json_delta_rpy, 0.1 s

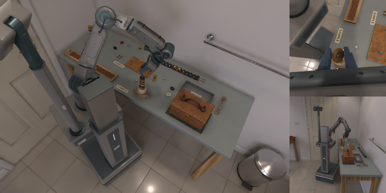R -43 -352 253, 48 38 -79, 61 -80 -1, 28. Base. Camera -650 170 1118, 42 -38 -82, -64 -77 3

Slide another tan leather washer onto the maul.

{"arm": {"grip": 0.16}}
